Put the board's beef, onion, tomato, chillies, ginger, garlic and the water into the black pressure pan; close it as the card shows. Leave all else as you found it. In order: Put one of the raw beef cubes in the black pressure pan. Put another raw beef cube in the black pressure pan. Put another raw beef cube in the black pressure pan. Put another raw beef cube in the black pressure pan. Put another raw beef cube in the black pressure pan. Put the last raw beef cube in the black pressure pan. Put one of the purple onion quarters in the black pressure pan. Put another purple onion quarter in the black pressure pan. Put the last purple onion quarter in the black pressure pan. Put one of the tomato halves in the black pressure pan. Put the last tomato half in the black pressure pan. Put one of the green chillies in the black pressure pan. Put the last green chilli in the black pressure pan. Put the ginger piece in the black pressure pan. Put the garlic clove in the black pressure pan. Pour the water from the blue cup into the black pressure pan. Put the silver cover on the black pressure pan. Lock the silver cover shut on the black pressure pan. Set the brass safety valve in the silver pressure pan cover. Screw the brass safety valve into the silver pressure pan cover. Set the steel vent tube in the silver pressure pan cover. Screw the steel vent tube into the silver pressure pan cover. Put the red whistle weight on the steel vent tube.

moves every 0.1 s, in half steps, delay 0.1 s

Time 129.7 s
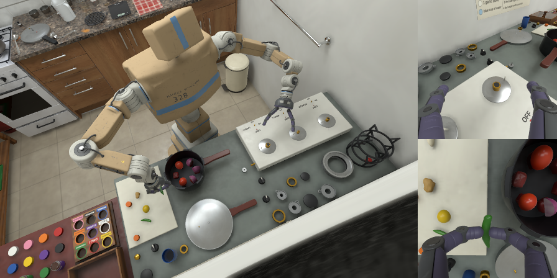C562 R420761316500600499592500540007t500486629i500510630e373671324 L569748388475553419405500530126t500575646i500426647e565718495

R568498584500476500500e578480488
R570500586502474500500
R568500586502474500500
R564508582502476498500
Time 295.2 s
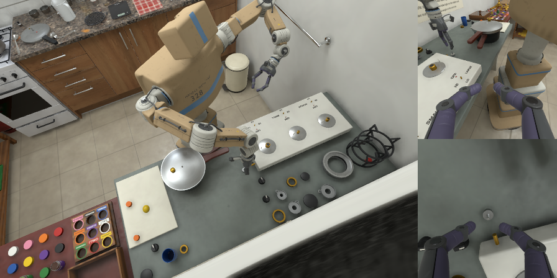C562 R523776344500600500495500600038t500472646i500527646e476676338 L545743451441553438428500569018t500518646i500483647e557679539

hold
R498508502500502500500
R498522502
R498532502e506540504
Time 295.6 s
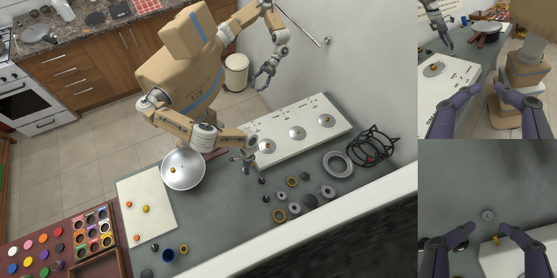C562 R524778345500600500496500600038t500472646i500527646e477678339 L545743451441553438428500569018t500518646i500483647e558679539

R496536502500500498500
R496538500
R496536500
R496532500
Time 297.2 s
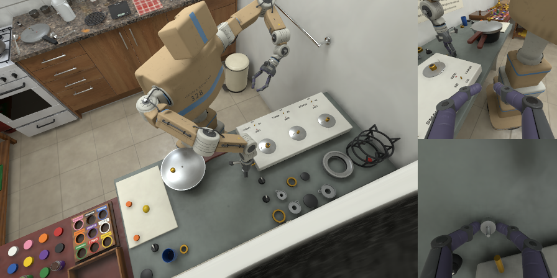C562 R524791345500600500496500600023t500481646i500521647e478689340 L545743451441553438428500569018t500518646i500483647e557679539

Rt500502499i500497499
Rt500506497i500490496
Rt500511495i500483493
Ri500484494
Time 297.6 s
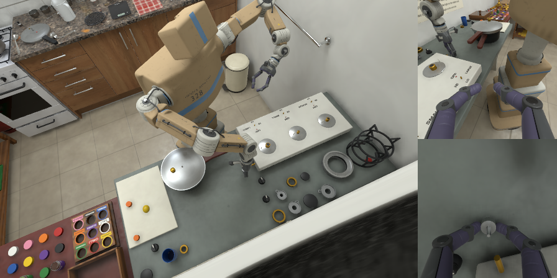C562 R524791345500600500496500600020t500483645i500519646e478689340 L545743451441553438428500569018t500518646i500483647e557679539

Rt500506498i500491498
Rt500504499i500493499
hold
Ri500493498
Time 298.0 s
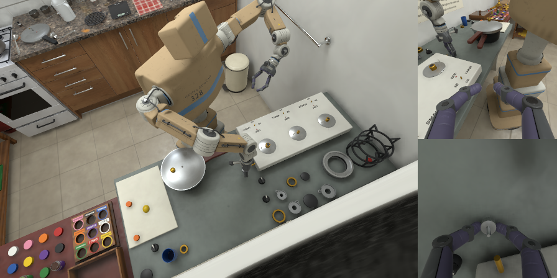C562 R524791345500600500496500600020t500482646i500519646e478689340 L545743451441553438428500569018t500518646i500483647e557679539

Rt500505498
hold
R496490500
R496478500
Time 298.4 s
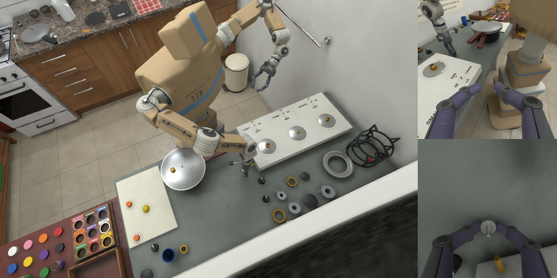C562 R524790345500600500495500600020t500482646i500519646e478688339 L545743451441553438428500569018t500518646i500483647e557679539

R496454500500492500500
R496432500500482500500
R492422496500458500500
R484426494500432502500
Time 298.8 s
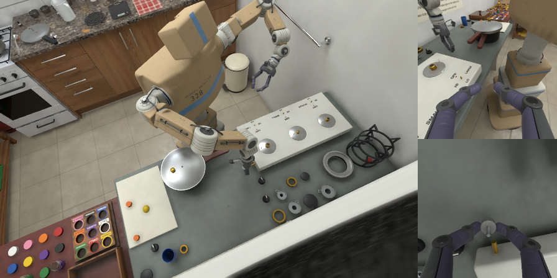C562 R523778344501600500479500598020t500482646i500519646e476678337 L545743451441553438428500569018t500518646i500483647e557679539

R468438486500416500500t500506498i500491497
R450448476500408500500t500507497i500489496e462456466
R442458470502408502500t500509497i500487495e454466460
R438460468502408502500t500510497i500486495e450468462
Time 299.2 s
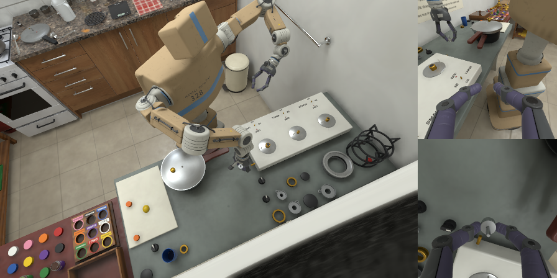C562 R514766340500600500423500564020t500483645i500519646e468667330 L545743451441553438428500569018t500518646i500483647e558678539

R436460468500408500500t500511496i500484494e446468464
R438460470500408500500t500512495i500483493e444474466
R436460468500406502500e444476470
R436460468500406502500t500513495i500482493e440478472
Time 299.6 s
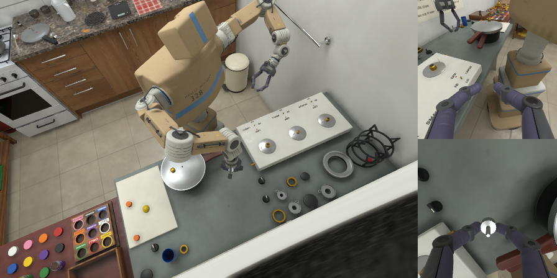C562 R501758333500600500400500500019t500483645i500519646e454660322 L545743451441553438428500569018t500518646i500483647e557679539

R436460468500406500500e438482474
R438460468500408500500e436486476
R436460468500406500500e436482482
R436460470500406502500
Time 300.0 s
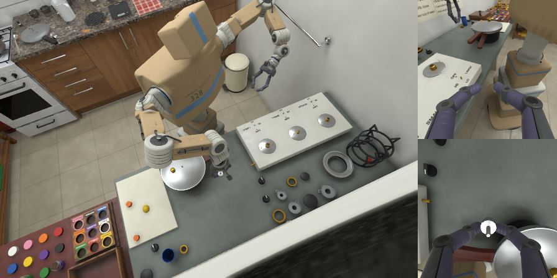C562 R488749326501600500424501435019t500483645i500519646e439656316 L545743451441553438428500569018t500518646i500483647e558678539

R438460468500408502500
R440462470500410500500
R450470476500428500500
R466480484500452502500
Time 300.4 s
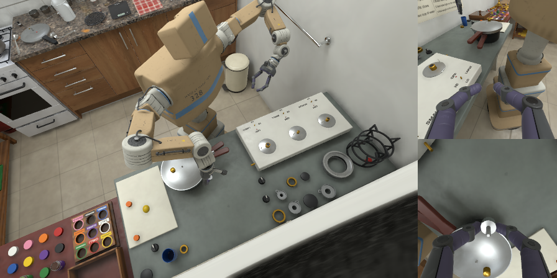C562 R476742320501600500476501403019t500483645i500519646e425652315 L545743451441553438428500569018t500518646i500483647e558678539

R482488492500472502500
Rt500510496i500486495
Rt500506499i500491498
R498498500t500505499i500492498
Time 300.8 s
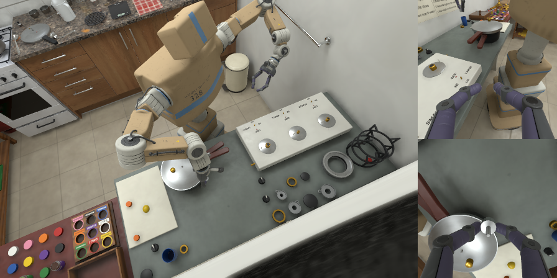C562 R474741319500600501488501401019t500483646i500519646e423652315 L545743451441553438428500569018t500518646i500483647e558678539

hold
B495502495
B484508482
B470515467
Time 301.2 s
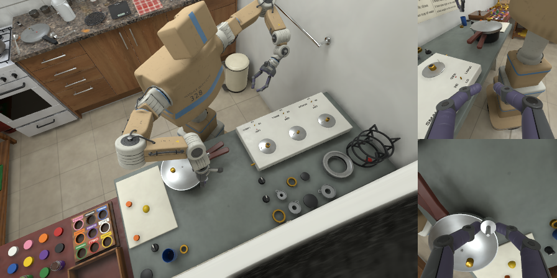C562 R470741320499600501486501401020t500483646i500519646e418652319 L545744450440553440429500571018t500518646i500483647e558678540

R494492510498500498500 B460520456
B456521453
B460519457
R504502494 B469514467
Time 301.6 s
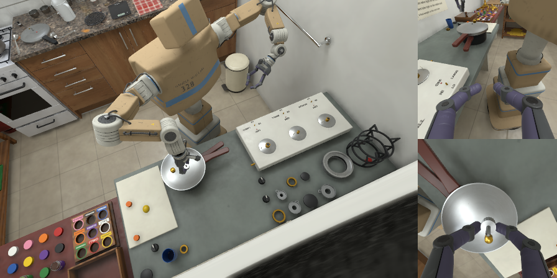C562 R444740339501600500473500404020t500483646i500519646e394652342 L536743458433553448439501579018t500518646i500483647e562678543

L504500496 B486507484
hold
hold
hold
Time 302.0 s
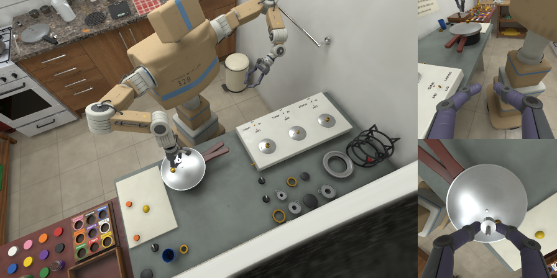C562 R441741341500600500470500405020t500483646i500519646e390652347 L536744458431553450442500581018t500518646i500483647e564678542

hold
hold
hold
hold
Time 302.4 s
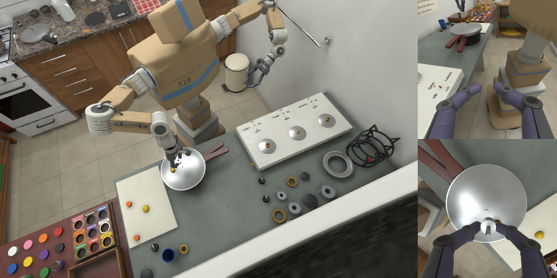C562 R440741342500600500470500405020t500483646i500519646e390652347 L535743459431553450441500581018t500518646i500483647e563678543

hold
R498504502
R496512502
R496524502
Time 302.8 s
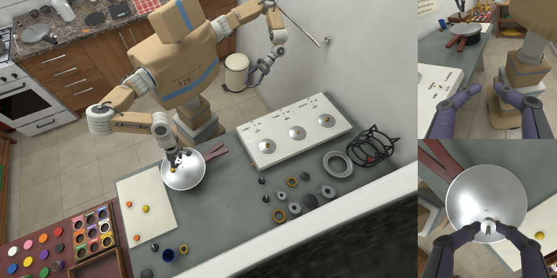C562 R440742342500600500470500405020t500483646i500519646e390653347 L535743458431553450441500581018t500518646i500483647e563678543

R498532504
R498528502
R498518502
R498508502
